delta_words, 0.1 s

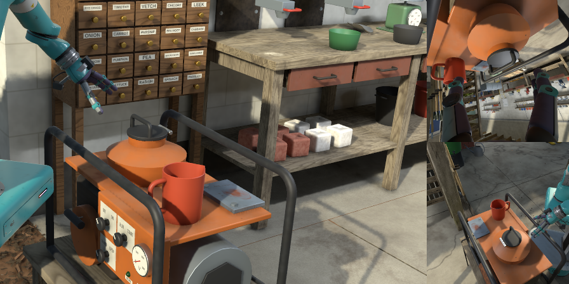R -249 489 1614, 68 73 7, 9 -17 98, 106, tips 0 -63 122, 10 62 123, -10 62 123. Camera 700, 2 34 94, 100 -7 0

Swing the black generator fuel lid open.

R right 18 down 37 away 18 tipaway 1 ccw 1 tipright 9t500500500i500500500m500500500
